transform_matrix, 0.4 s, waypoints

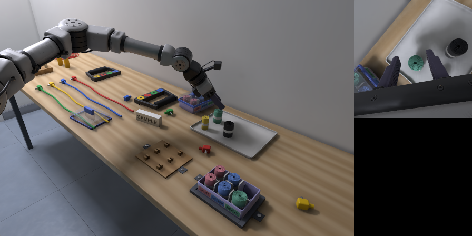R 846 -356 89, 39 -53 -76, -81 -59 0, 50. Base. Camera 67 -637 499, 74 44 -51, 52 -85 1
matrix: 0.447 -0.806 0.387 0.846 -0.610 -0.592 -0.527 -0.356 0.654 -0.001 -0.757 0.089; gripper: 0.050
base: 0.000 0.000 0.000

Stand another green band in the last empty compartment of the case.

matrix: 0.448 -0.806 0.388 0.845 -0.608 -0.592 -0.529 -0.356 0.656 0.001 -0.755 0.068
